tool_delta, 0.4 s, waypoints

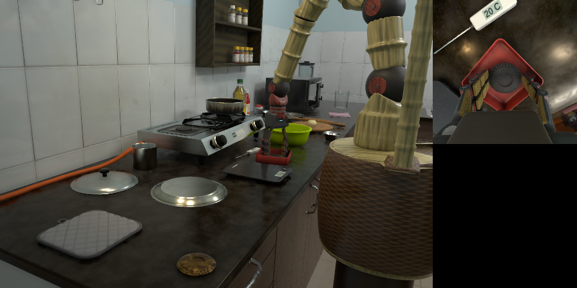R 253 402 1424, 0 100 -1, 89 0 45, 78. Base. Camera 425, 1 25 97, 100 -2 0

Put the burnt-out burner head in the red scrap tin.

R500500499500500499516 B500500500
